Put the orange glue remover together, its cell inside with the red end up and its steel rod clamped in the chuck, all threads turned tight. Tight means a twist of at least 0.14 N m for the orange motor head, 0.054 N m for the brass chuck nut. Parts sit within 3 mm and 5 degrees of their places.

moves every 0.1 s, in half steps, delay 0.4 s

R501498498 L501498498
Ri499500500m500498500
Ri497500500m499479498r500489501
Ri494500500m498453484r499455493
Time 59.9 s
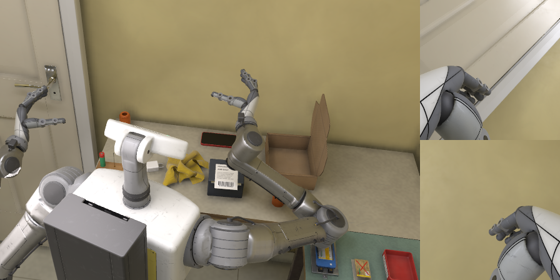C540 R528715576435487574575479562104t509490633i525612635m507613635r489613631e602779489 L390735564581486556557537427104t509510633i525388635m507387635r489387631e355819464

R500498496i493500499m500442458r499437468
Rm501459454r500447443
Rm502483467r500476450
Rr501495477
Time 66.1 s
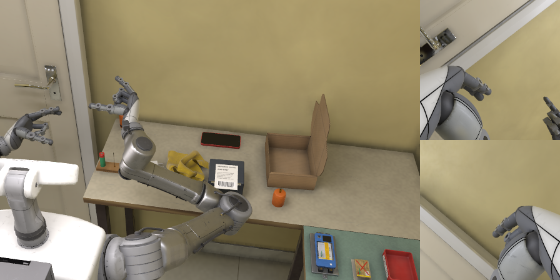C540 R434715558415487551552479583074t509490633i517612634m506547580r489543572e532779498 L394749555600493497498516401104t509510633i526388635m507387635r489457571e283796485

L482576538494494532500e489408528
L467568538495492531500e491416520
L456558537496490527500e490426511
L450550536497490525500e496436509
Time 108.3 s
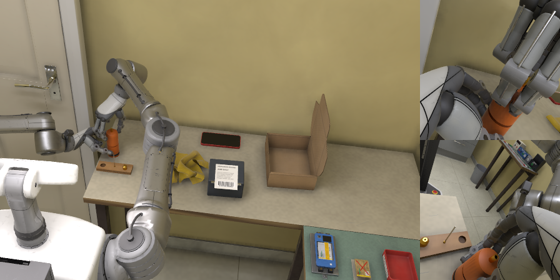C540 R429782589500600500420500440041t514522634i525578635m507579635r489543571e478734527 L428799590587549492491500400034t514475634i526425635m507425635r489453560e312741532

R503500497501596503500t501514498i499495499m500496498r500500497 Lt505458483
R503498497501600503500t501515497i499493499m500494498 Lt505458483
R501498498501596503500t501514497r500500497e569442461 Lt505458483
R499498497501592503500t501514497i499491498m500492498r500500497 Lt505458483
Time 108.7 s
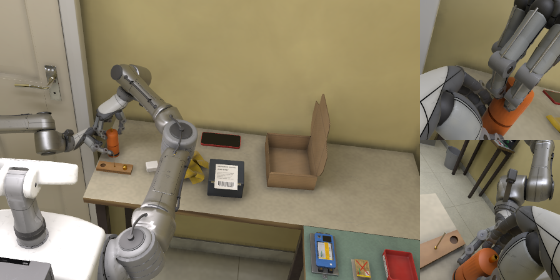C540 R430783589502600500402502480037t514523634i526576636m507576636r489543571e497733524 L428799590587549492491500400034t514475634i526425635m507425635r489453560e312741532

R501498498503590503500t501514497r500500497 Lt505458483
R501500498502588501500t501514497r500500497 Lt505458483
R500500496502588501500t501514497r500501497e500486496 Lt505458483
R499500497502592501500t501514497r500501497 Lt505458483
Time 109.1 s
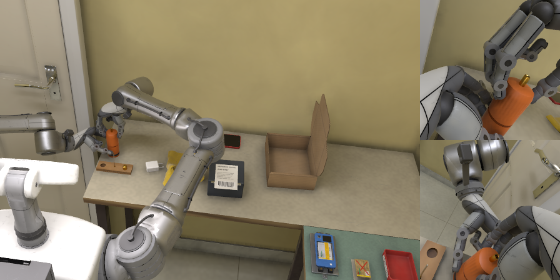C540 R430783589501600499408501539035t514525634i526576636m507576635r489543568e510725518 L428799590587549492490500400034t514475634i526425635m507425635r489453560e312741532

R501500498502596501500t501514497r500501497 Lt505458483
R499498497502598501500t501514497 Lt505458483
R498498499503600499500t501513497r500501498 Lt505458483
R498498499501600498500t501513497e415490527 Lt505458483
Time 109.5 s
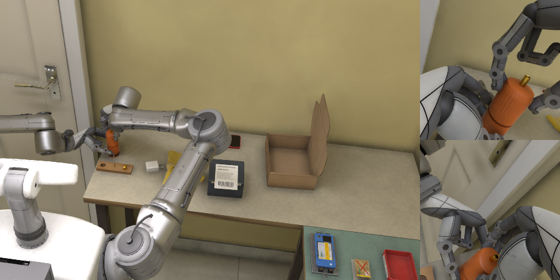C540 R430783589500600499457501590035t514525634i526576636m507576635r489544563e512715514 L428799590587549492490500400034t514475634i526425635m507425635r489453560e312741532

R498498499501600498500t501514497r500502499 Lt505458483
R498498499501598498500t501514497e399494524 Lt505458483
R499498497499598497500t501514497e390490518 Lt505458483
R499498497499598497500t501514497 Lt505458483
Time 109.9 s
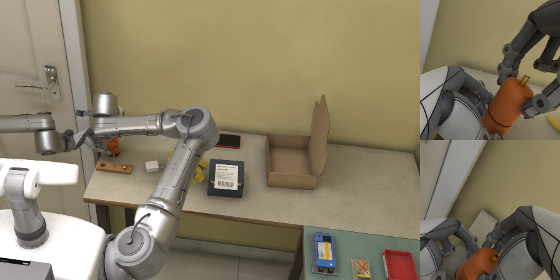C540 R430783589499600500527500596035t514525634i526576636m507576636r489545561e500714519 L428799590587549492490500400034t514475634i526425635m507425635r489453560e312741532

R499498497501588498500t501514497e404514513 Lt505458483
R499498497501552498500t501514497 Lt505458483
R499498497501520498500t501513497 Lt505458483
R501498498t501513497 Lt505458483
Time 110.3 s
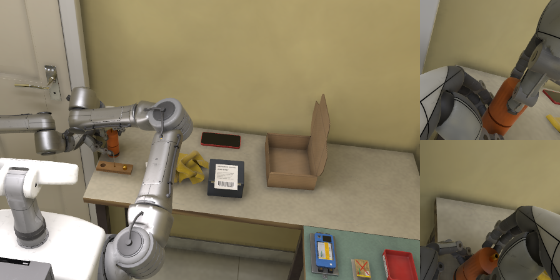C540 R430783589499600500583501556035t514525634i526576636m507576636r489547560e480713523 L428799590587549492490500400034t514475634i526425635m507425635r489453560e313741532

Rt501513497 Lt505458483
Rt500509499i499494499m500495499 Lt505458483
R501498498498496499500t500502500i500499500m500499500 Lt505458483
R501498498500488500500t500499500i500501500m500501500 Lt505458483
